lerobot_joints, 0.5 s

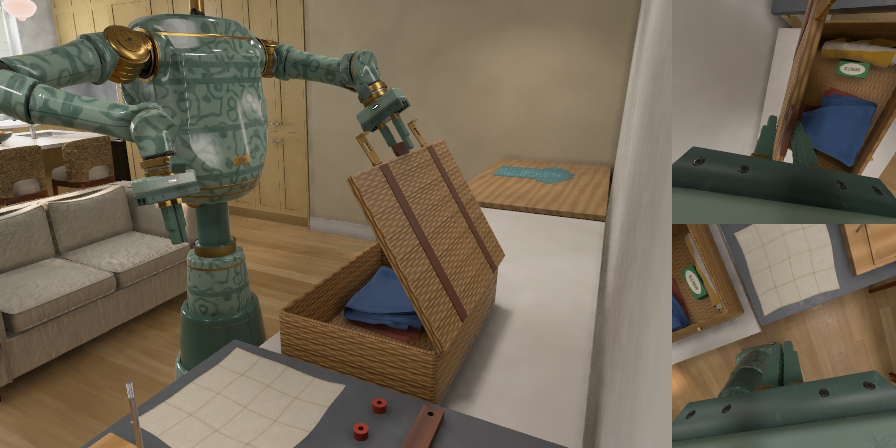R joints 37 79 -59 121 83 -79 -111, 360 -383 1111, 23 -1 -97, -4 -100 1, 3. L joints 79 16 -80 81 75 -93 8, 604 55 1243, 57 -2 -82, -82 -9 -57, 21. Torso joints 569. Base. Camera 1103 -915 1405, -55 78 -30, 82 57 -1
{"right_j1.pos": 36.8, "right_j2.pos": 79.0, "right_j3.pos": -58.6, "right_j4.pos": 120.8, "right_j5.pos": 83.1, "right_j6.pos": -79.4, "right_j7.pos": -110.8, "right_grip.pos": 3, "left_j1.pos": 79.4, "left_j2.pos": 16.3, "left_j3.pos": -80.0, "left_j4.pos": 80.6, "left_j5.pos": 75.0, "left_j6.pos": -93.1, "left_j7.pos": 7.5, "left_grip.pos": 19, "t1.pos": 568.9, "forward.pos": 0.0, "left.pos": 0.0, "turn_left.pos": 0.0}

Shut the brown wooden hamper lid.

{"right_j1.pos": 36.9, "right_j2.pos": 79.0, "right_j3.pos": -58.6, "right_j4.pos": 120.8, "right_j5.pos": 83.2, "right_j6.pos": -79.5, "right_j7.pos": -110.8, "right_grip.pos": 6, "left_j1.pos": 79.5, "left_j2.pos": 14.1, "left_j3.pos": -78.9, "left_j4.pos": 73.1, "left_j5.pos": 73.9, "left_j6.pos": -88.3, "left_j7.pos": -0.1, "left_grip.pos": 19, "t1.pos": 568.9, "forward.pos": -22.7, "left.pos": -11.8, "turn_left.pos": 1.1}
